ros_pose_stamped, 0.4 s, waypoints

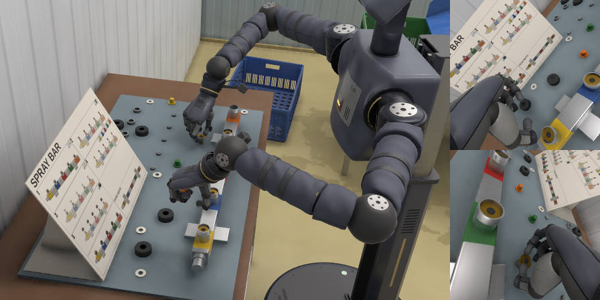R 485 -198 32, 0 0 -100, 64 77 0, 9, tips 18 29 107, 18 63 109, 7 44 69, -10 40 62, -21 40 56. L 559 253 152, 0 0 -100, -82 58 0, 20, tips 17 -23 106, 17 -72 108, 7 -43 74, -10 -40 66, -22 -39 59. Camera 665 1330 1063, -14 -81 -57, -99 13 5
right_pose: {position: {x: 0.4851, y: -0.1976, z: 0.0319}, orientation: {x: -0.339, y: -0.941, z: 0.001, w: 0.001}}
right_gripper: {position: 0.0094}
right_thumb: {thumb_x: 0.0182, thumb_y: 0.0290, thumb_z: 0.1065}
right_index: {index_x: 0.0184, index_y: 0.0632, index_z: 0.1085}
right_middle: {middle_x: 0.0067, middle_y: 0.0436, middle_z: 0.0692}
right_ring: {ring_x: -0.0098, ring_y: 0.0399, ring_z: 0.0617}
right_little: {little_x: -0.0207, little_y: 0.0395, little_z: 0.0558}
left_pose: {position: {x: 0.5594, y: 0.2535, z: 0.1519}, orientation: {x: -0.460, y: 0.888, z: 0.001, w: 0.001}}
left_gripper: {position: 0.0199}
left_thumb: {thumb_x: 0.0165, thumb_y: -0.0226, thumb_z: 0.1061}
left_index: {index_x: 0.0169, index_y: -0.0715, index_z: 0.1080}
left_middle: {middle_x: 0.0065, middle_y: -0.0433, middle_z: 0.0739}
left_ring: {ring_x: -0.0098, ring_y: -0.0403, ring_z: 0.0663}
left_little: {little_x: -0.0216, little_y: -0.0388, little_z: 0.0592}

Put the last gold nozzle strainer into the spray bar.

right_pose: {position: {x: 0.4447, y: -0.2247, z: 0.0927}, orientation: {x: -0.270, y: -0.963, z: 0.000, w: -0.001}}
right_gripper: {position: 0.0000}
right_thumb: {thumb_x: 0.0183, thumb_y: 0.0354, thumb_z: 0.1036}
right_index: {index_x: 0.0198, index_y: 0.0540, index_z: 0.1041}
right_middle: {middle_x: 0.0067, middle_y: 0.0437, middle_z: 0.0648}
right_ring: {ring_x: -0.0098, ring_y: 0.0404, ring_z: 0.0582}
right_little: {little_x: -0.0212, little_y: 0.0406, little_z: 0.0527}
left_pose: {position: {x: 0.5591, y: 0.2536, z: 0.1518}, orientation: {x: -0.460, y: 0.888, z: 0.001, w: 0.001}}
left_gripper: {position: 0.0200}
left_thumb: {thumb_x: 0.0164, thumb_y: -0.0225, thumb_z: 0.1061}
left_index: {index_x: 0.0169, index_y: -0.0717, index_z: 0.1081}
left_middle: {middle_x: 0.0066, middle_y: -0.0434, middle_z: 0.0746}
left_ring: {ring_x: -0.0098, ring_y: -0.0404, ring_z: 0.0661}
left_little: {little_x: -0.0214, little_y: -0.0388, little_z: 0.0593}
